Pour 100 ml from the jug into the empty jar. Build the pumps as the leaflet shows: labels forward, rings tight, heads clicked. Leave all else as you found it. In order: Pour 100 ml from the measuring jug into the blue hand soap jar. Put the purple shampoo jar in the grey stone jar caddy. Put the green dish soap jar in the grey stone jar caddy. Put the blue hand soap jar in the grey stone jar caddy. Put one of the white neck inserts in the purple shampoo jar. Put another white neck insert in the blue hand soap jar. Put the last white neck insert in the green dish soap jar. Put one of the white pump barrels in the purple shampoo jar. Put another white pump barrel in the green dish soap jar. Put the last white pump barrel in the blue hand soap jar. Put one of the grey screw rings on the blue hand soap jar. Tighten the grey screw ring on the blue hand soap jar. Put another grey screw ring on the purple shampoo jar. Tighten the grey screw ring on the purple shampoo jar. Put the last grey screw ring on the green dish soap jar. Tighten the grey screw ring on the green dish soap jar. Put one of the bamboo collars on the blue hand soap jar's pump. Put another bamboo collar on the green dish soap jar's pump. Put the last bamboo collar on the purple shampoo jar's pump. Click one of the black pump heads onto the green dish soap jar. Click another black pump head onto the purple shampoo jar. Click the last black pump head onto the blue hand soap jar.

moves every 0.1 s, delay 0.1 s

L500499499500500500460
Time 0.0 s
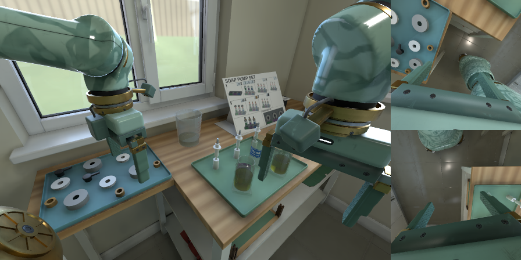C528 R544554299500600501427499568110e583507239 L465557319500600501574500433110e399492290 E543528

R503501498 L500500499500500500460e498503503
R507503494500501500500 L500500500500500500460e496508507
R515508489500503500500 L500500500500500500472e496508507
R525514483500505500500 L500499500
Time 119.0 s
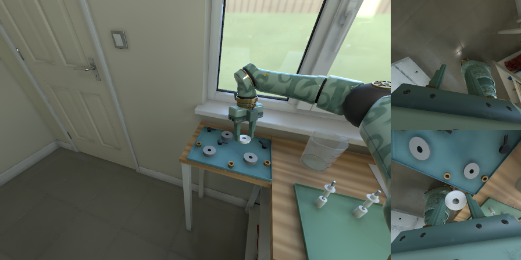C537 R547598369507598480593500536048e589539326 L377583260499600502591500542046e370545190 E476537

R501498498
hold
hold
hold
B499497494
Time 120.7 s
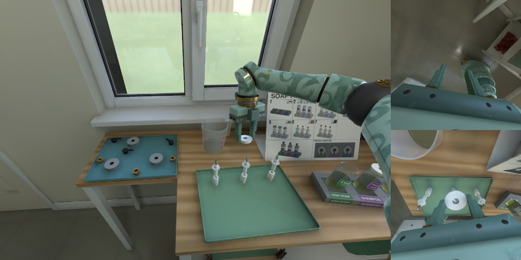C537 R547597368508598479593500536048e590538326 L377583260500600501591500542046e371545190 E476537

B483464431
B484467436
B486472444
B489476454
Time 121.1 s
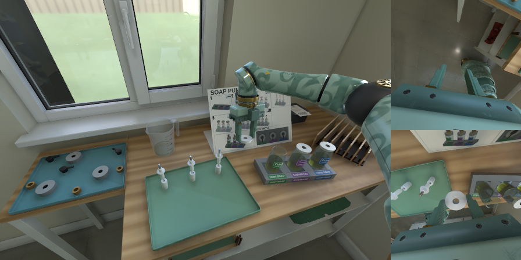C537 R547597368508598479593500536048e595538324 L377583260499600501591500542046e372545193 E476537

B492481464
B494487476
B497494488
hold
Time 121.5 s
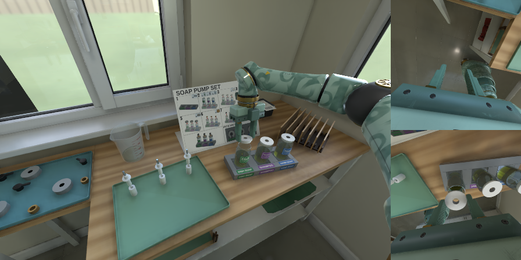C537 R547597368507598479593501536048e590538325 L377583260499600501591500542046e370545189 E476537

hold
hold
hold
hold
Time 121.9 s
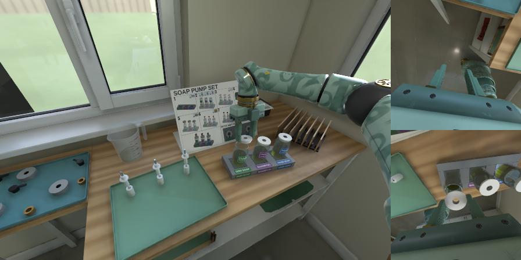C537 R547597368508598479593500536048e590538326 L377583260499600502591500542046e371545190 E476537

hold
hold
R499501499
R497503499
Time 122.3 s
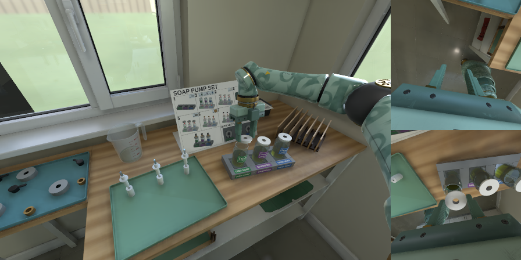C537 R547597368508598479593500536048e590538326 L377583260499600502591500542046e370545190 E476537

R496504499
R497504499
hold
R500500499500499500500
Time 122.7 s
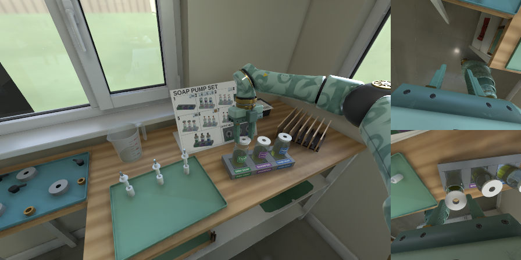C537 R546599368508598479593500536048e589539326 L377583260499600502591500542046e370545190 E476537

hold
hold
hold
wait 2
R500501500
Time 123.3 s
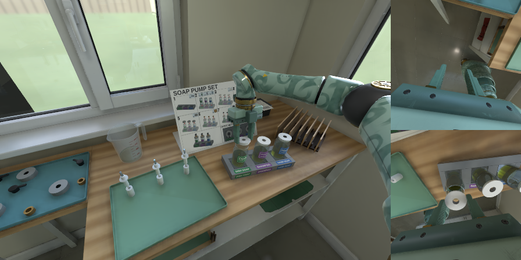C537 R546599368508597479593500536048e589539326 L377583260499600502591500542046e370545190 E476537

R500503500
R500505500
R500506500501499500500
R500505500
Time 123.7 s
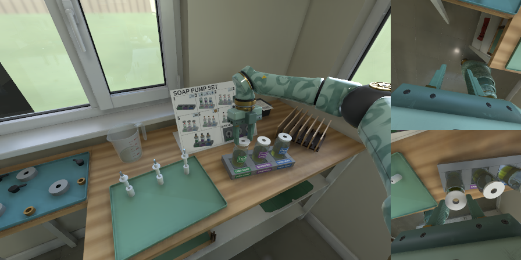C537 R546600368508597479593500536048e589540326 L377583260499600502591500542046e370545190 E476537

R500504501
R500504501500503500500
R499503501501507499500
R499501502502511498500
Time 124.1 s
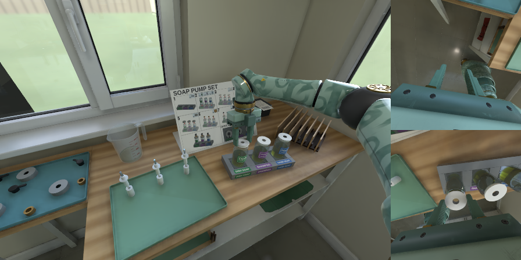C537 R545602368508598480593500536048e589541326 L377583260499600502591500542046e370545190 E476537

R499500502502513497500
R499500501504513498500
R500501501507513500500
R501501500509514502500
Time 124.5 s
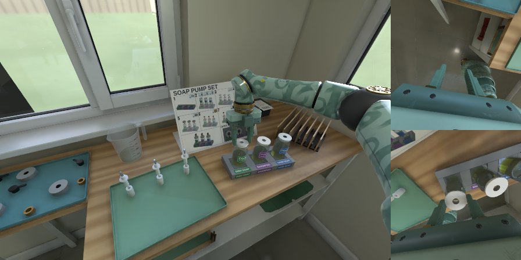C537 R545603369507598484599495516048e589542326 L377583260499600502591500542046e370545190 E476537

R501501499510514503500
R500502499510513503500
R500503498508511502500
R501503498506509502500
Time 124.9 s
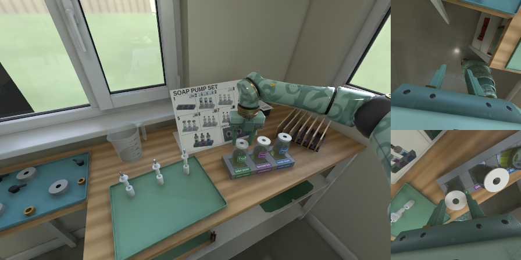C537 R545604369502600497600498496048e596544323 L377583260499600502591500542046e370545190 E476537

hold
hold
R500500500500500500514
hold
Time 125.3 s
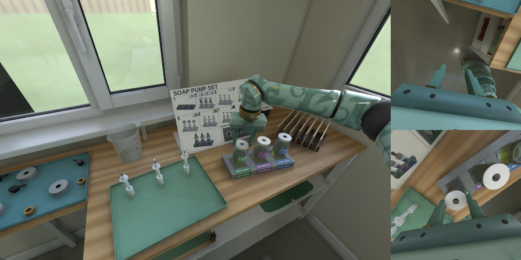C537 R545605369500600501599500490048e599545321 L377583260499600502591500542046e370545190 E476537

hold
hold
hold
hold
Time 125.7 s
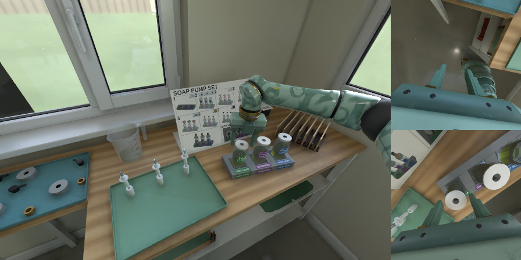C537 R545605369500600501599500490062e599545321 L377583260499600502591500542046e370545190 E476537

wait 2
R498495499500502500500
R495490499500503500500
R484489497500507500500
R472491495500512500500
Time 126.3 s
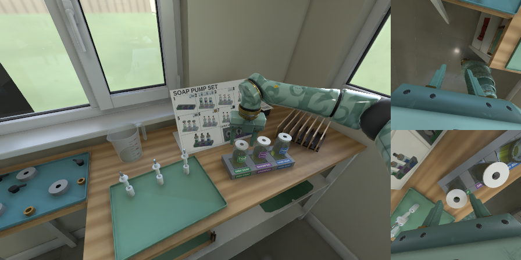C537 R545604369500600501599500488062e598545321 L377583260499600502591500542046e370545190 E476537

R459496494500516500500
R451500493500518500500
R446502492500520500500
R445502492500521500500
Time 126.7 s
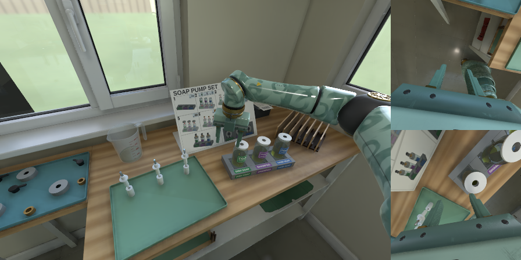C537 R528601366500600501594500466062e588545327 L377583260499600502591500542046e370545190 E476537

R445502491500521500500
R447501492500520500500
R454501493501517501500
R462501494501514501500
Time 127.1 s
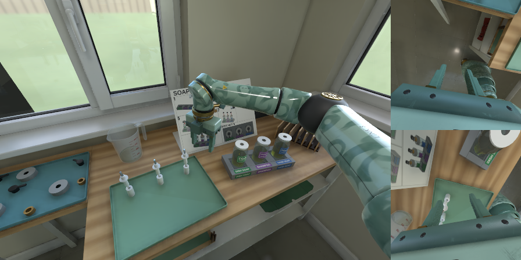C537 R505602363501600500579499439062e569548332 L377583260499600502591500542046e370545190 E476537

R474501495500510501500
R484500497500506500500
R493500499500503500500
hold
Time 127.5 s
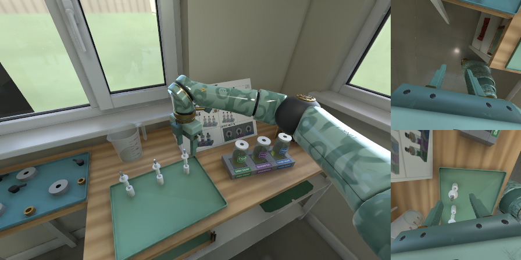C537 R492603361501600500568500427062e558549333 L377583260499600502591500542046e370545190 E476537

hold
hold
R500499499
hold
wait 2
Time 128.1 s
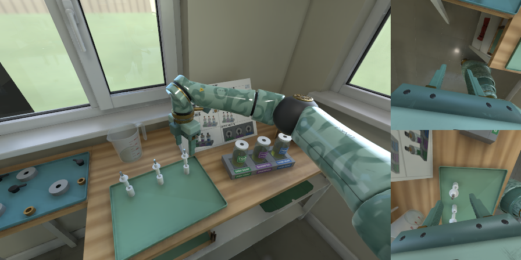C537 R492603361500600500568500426062e558549333 L377583260499600502591500542046e370545190 E476537

R501505500500500500471
R501511500
R500518500
R500521500
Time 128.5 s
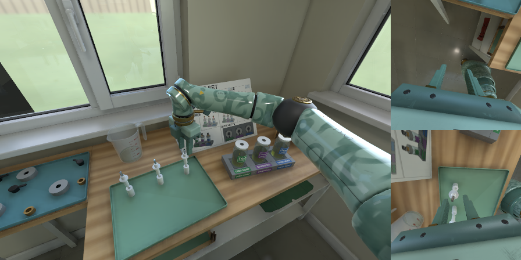C537 R492606361501600500568500426033e558551333 L377583260499600502591500542046e370545190 E476537

R500519499
R500512500
R500506500
hold
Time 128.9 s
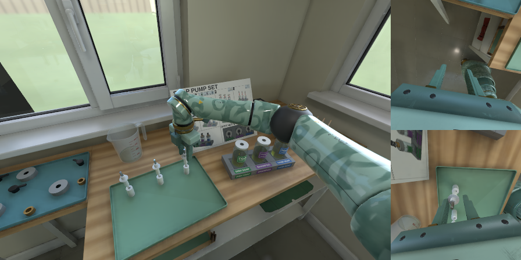C537 R492613361501600500568500427033e557555332 L377583260499600502591500542046e370545190 E476537

hold
R501499499
hold
hold
R500499500500500500466
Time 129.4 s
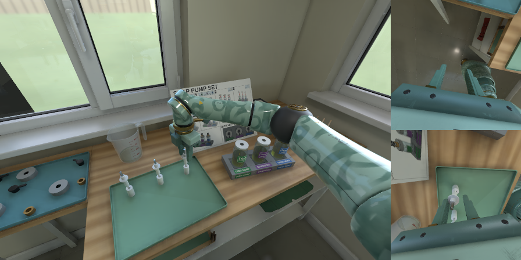C537 R492613361501600500568500427033e557555332 L377583260499600502591500542046e370545190 E476537

hold
hold
hold
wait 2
R500493500
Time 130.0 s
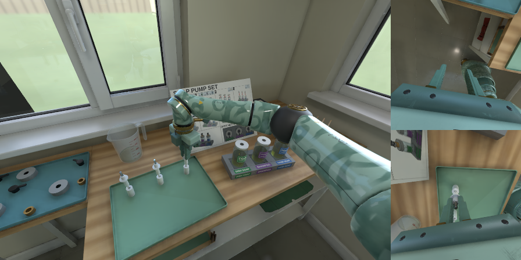C537 R492613361501600500568500427012e557555332 L377583260499600502591500542046e370545190 E476537

R501484500
R501470500
R503459499
R511450501
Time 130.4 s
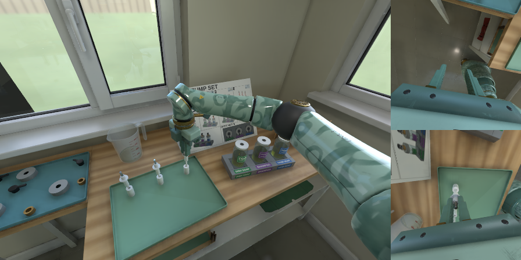C537 R492606361500600500568500426012e558551333 L377583260499600502591500542046e370545190 E476537

R522449503500500500500
R537455506
R548465508
R556475509
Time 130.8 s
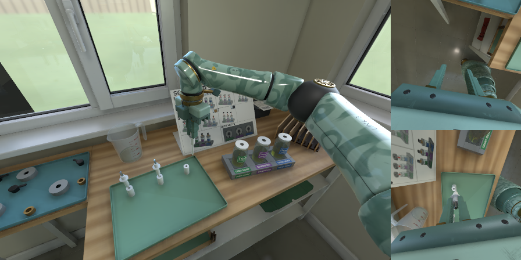C537 R501586363500600501568501427012e566540333 L377583260499600502591500542046e370545190 E476537

R560482510
R561485510
R561485510
R562486510
